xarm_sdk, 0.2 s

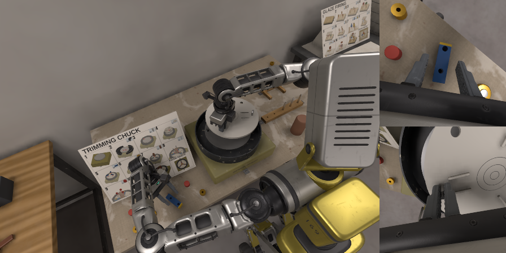R 368 133 219, 0 1 -100, 52 -86 -1, 8. L 266 442 48, -52 -28 -81, -48 88 0, 48. Base. Camera -42 385 895, 57 -16 -80, -42 -90 -12
right.set_servo_cartesian([368.4, 132.8, 219.2, -179.6, 0.0, 31.2])
right.set_gripper_position(59)
left.set_servo_cartesian([265.6, 441.7, 48.0, 179.8, -35.9, -151.4])
left.set_gripper_position(371)
base.move(0.0, 0.0, 0.0)

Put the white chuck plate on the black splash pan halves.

right.set_servo_cartesian([357.9, 156.8, 211.3, -180.0, -0.2, 30.8])
right.set_gripper_position(0)
left.set_servo_cartesian([265.7, 441.6, 48.3, 179.8, -35.9, -151.4])
